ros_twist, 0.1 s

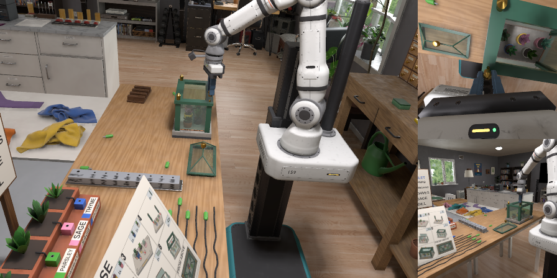R -112 -349 220, 1 0 -100, -97 -26 -1, 17. Base. Camera 1162 -420 733, -86 5 -50, 2 100 8

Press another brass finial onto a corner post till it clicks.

twist: {linear: {x: -0.003, y: 0.001, z: -0.011}, angular: {x: 0.00, y: 0.00, z: 0.00}}
gripper: {position: 0.008}
cmd_vel: {linear: {x: 0.000, y: 0.000}, angular: {z: 0.00}}
